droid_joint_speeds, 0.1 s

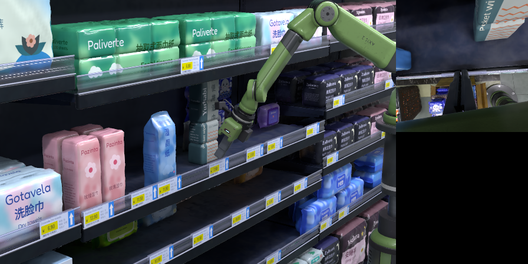R joints -51 53 92 127 -27 -78, 403 374 49, 49 7 -87, 15 -99 0, 2. Camera -641 1851 572, 58 -78 -24, -80 -60 1

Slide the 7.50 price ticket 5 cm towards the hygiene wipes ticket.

[0.09, -0.43, 0.60, -1.28, -0.20, 1.48, 0.63]
